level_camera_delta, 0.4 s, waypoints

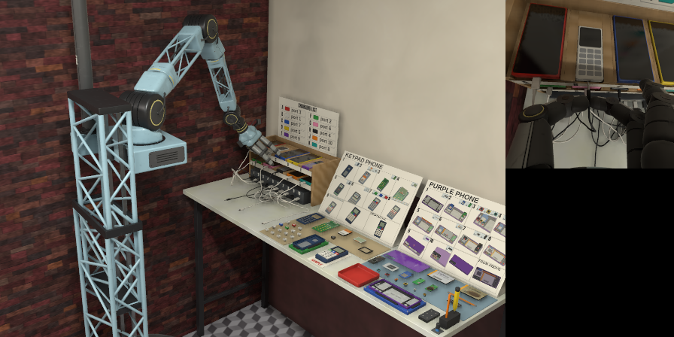R 59 890 2662, 53 79 30, 59 -9 -80, 0, tips 0 -13 157, 30 95 177, 0 9 161, -30 94 176. Camera 1063, 0 34 94, 100 -1 0

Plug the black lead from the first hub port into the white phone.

R500503500498500498501t500505497i500499500m500493496r500500500
